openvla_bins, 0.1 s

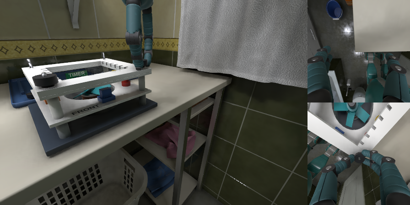R -27 -85 277, 1 90 44, 10 -44 89, 15, tips 0 -17 145, 12 15 146, -12 16 146. L -394 10 -41, 0 90 44, 76 -29 58, 126, tips 0 75 145, 12 -74 147, -12 -74 147. Base. Head -40 26. Camera 895, 0 -90 -44

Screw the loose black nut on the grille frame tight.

128 128 128 128 167 147 0 128 128 128 128 128 128 128 129 129 128 128 128 128 128 128 255 128 128 128 128 128 128 128 128 128 128 128 128 128 128
